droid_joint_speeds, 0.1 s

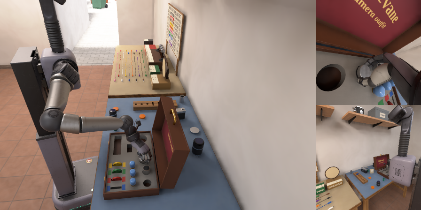R joints 121 111 42 109 35 63 -103, 355 -514 52, 0 -1 -100, 51 -86 1, 36, tips 13 13 105, 20 61 105, 5 62 105, -8 34 56. Torso joints 834. Base. Camera 153 -1141 803, 32 77 -56, 93 -36 4

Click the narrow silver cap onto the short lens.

[0.00, 0.00, 0.00, 0.00, 0.00, 0.00, 0.00, 0.77, 0.005, 0.048, -0.010, -0.001, -0.026, -0.001, 0.000, -0.025, -0.001, 0.000, 0.000, 0.000, 0.000, 0.000, 0.000, 0.00]
